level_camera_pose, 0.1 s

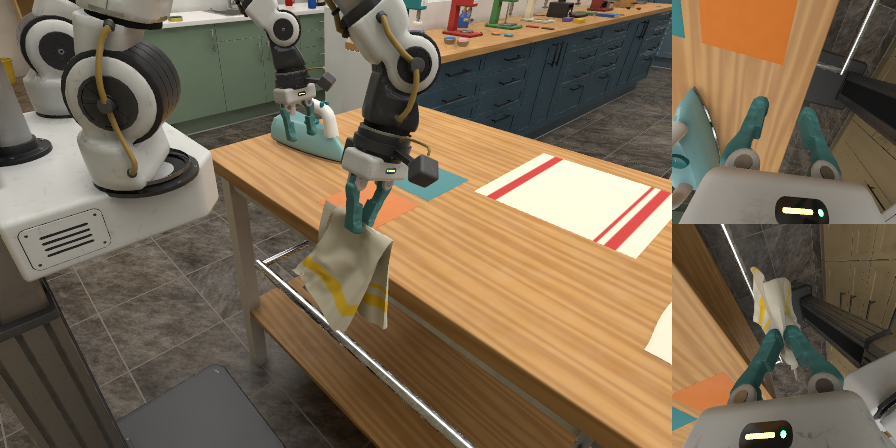R 31 285 443, -24 95 -20, -72 -31 -62, 2. L -71 307 824, 13 98 -11, -76 3 -65, 34. Camera 1344, 0 54 84, 100 0 0
R508571361476595480428469438002 L482577456513598489424503435034

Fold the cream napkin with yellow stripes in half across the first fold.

R508571361476595480428469438000
